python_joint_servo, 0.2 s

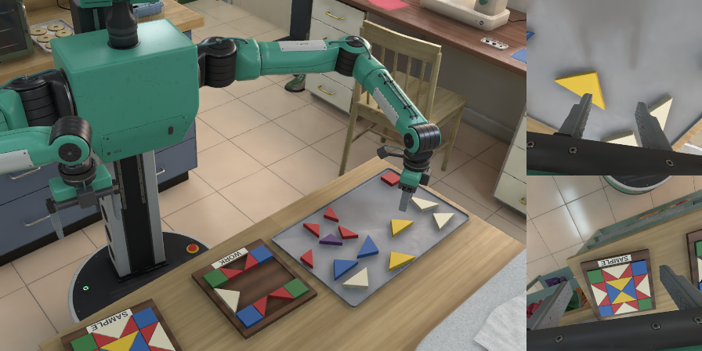R joints 105 56 -86 126 -74 98 -109, 443 -233 1042, 0 0 -100, 0 100 0, 110. L joints 83 77 -92 86 89 -81 43, 548 594 850, 0 -1 -100, -55 83 -1, 55. Torso joints 573. Base. Camera 1350 -375 1853, -67 41 -62, 50 86 4
right.servo_j([1.827, 0.985, -1.509, 2.193, -1.294, 1.708, -1.910])
right.gripper.move(0.110)
left.servo_j([1.444, 1.339, -1.602, 1.502, 1.556, -1.406, 0.752])
left.gripper.move(0.055)
torso.move(0.573)
base.move(0.000, 0.000, 0.000)

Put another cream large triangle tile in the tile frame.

right.servo_j([1.828, 0.985, -1.509, 2.192, -1.293, 1.709, -1.910])
left.servo_j([1.454, 1.349, -1.641, 1.377, 1.585, -1.374, 0.658])
